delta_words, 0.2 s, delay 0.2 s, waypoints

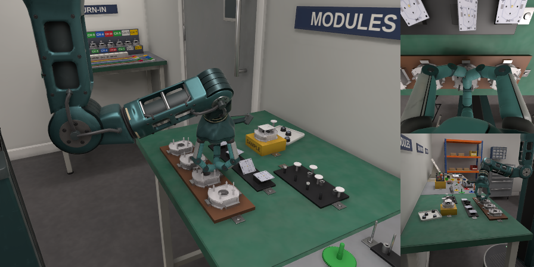R 33 394 639, 2 100 1, -9 1 -100, 2, tips 0 -10 139, 5 3 131, -10 6 139. Base. Camera 429, -1 42 91, 100 2 0

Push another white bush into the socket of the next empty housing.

R left 4 down 11 away 1 tipleft 1 close 2t500504498i498499504m506497496 B500500500
